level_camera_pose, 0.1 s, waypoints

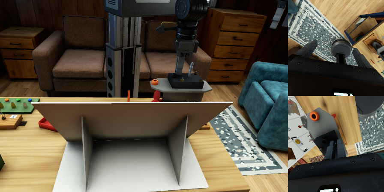R 147 274 617, 0 100 0, 5 0 100, 9. L 565 116 796, 0 100 0, -80 0 -61, 110. Base. Camera 484, 4 54 84, 100 -8 0
R537569404500600500505500600009 L641529449500600500420500439110 B500500500

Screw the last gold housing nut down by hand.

R537568404500600500505500600000 B499500500
